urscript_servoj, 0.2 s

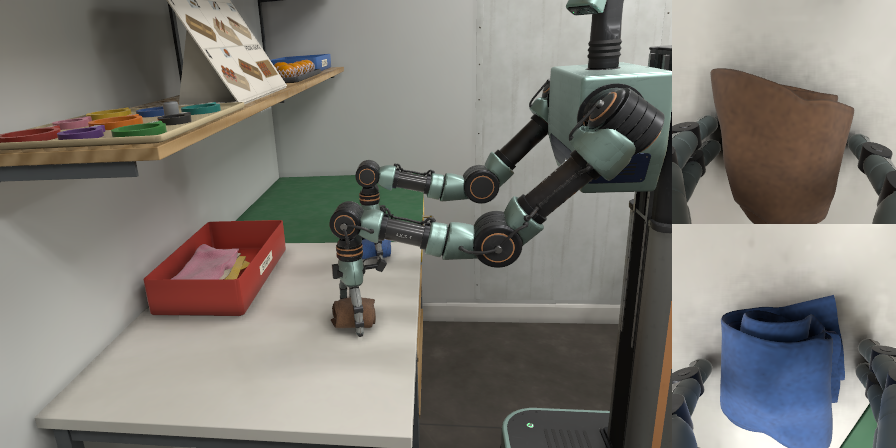R joints 38 -4 65 -3 -103 69, 608 -204 16, 0 0 -100, 39 -92 0, 126, tips 0 -72 145, 12 71 147, -12 71 147. L joints 38 -4 65 -3 -103 -69, 609 205 15, 0 0 -100, -33 95 0, 113, tips 0 65 146, 12 -64 147, -12 -64 147. Torso joints 672. Base. Camera 416 1320 630, 18 -93 -32, -98 -17 -7
servoj([0.6686, -0.0682, 1.1334, -0.0514, -1.8016, 1.1974]) # right
rq_move(0) # right
set_thumb([0.000, -0.072, 0.145]) # right
set_index([0.012, 0.071, 0.147]) # right
set_middle([-0.012, 0.071, 0.147]) # right
servoj([0.6652, -0.0695, 1.1371, -0.0573, -1.7967, -1.2084]) # left
rq_move(27) # left
set_thumb([0.000, 0.065, 0.146]) # left
set_index([0.012, -0.064, 0.147]) # left
set_middle([-0.012, -0.064, 0.147]) # left
set_torso([0.672])
set_base([0.000, 0.000, 0.0000])

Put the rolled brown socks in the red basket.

servoj([0.6702, -0.0672, 1.1262, -0.0505, -1.7964, 1.1973]) # right
set_thumb([0.000, -0.072, 0.146]) # right
servoj([0.6674, -0.0702, 1.1258, -0.0586, -1.7890, -1.2076]) # left
rq_move(28) # left
set_thumb([0.000, 0.066, 0.145]) # left
set_index([0.012, -0.064, 0.146]) # left
set_middle([-0.012, -0.065, 0.146]) # left
